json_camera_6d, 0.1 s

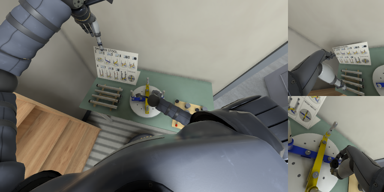R 72 26 765, 0 47 88, 30 -84 45, 15, tips 15 25 124, 16 66 125, 7 44 63, -10 42 57, -22 41 51. L -211 -263 457, 0 47 88, 34 83 -44, 96, tips 15 12 123, 21 -106 124, 4 -106 125, -13 -107 122, -28 -104 102. Base. Head -20 62. Camera 819, 0 -47 -88
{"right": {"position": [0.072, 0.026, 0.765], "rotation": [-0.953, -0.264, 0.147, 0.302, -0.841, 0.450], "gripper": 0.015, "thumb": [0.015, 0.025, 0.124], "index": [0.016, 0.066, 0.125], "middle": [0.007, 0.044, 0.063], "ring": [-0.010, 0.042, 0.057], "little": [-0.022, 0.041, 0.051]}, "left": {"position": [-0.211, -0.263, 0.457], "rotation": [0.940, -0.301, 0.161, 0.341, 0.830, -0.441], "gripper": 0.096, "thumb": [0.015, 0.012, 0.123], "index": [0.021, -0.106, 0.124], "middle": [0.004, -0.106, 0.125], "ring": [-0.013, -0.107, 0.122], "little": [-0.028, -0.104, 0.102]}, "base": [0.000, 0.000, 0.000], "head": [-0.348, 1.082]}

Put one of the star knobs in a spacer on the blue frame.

{"right": {"position": [0.043, 0.010, 0.765], "rotation": [-0.990, -0.125, 0.063, 0.140, -0.872, 0.469], "gripper": 0.000, "thumb": [0.017, 0.044, 0.118], "index": [0.018, 0.046, 0.119], "middle": [0.007, 0.044, 0.063], "ring": [-0.010, 0.042, 0.056], "little": [-0.021, 0.040, 0.052]}, "left": {"position": [-0.211, -0.264, 0.457], "rotation": [0.940, -0.301, 0.161, 0.341, 0.830, -0.442], "gripper": 0.096, "thumb": [0.015, 0.012, 0.123], "index": [0.021, -0.106, 0.124], "middle": [0.004, -0.106, 0.125], "ring": [-0.013, -0.107, 0.122], "little": [-0.028, -0.104, 0.102]}, "base": [0.000, 0.000, 0.000], "head": [-0.345, 1.081]}
